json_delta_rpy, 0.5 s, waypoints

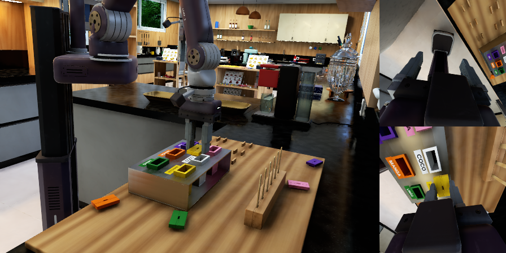R 283 -485 150, 1 0 -100, 76 -65 0, 33. L 348 39 337, 0 0 -100, 0 -100 0, 94. Base. Camera 93 -1193 404, 22 94 -27, 98 -21 6

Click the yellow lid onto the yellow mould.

{"right": {"position": {"x": -33.4, "y": -17.3, "z": -19.7}, "rotation": {"roll": 0.1, "pitch": 0.4, "yaw": 0.4}, "grip": 0.23}, "left": {"position": {"x": 0.5, "y": -0.4, "z": -0.1}}, "base": {"forward": 0.1, "left": 0.0, "turn_left": 0.0}}
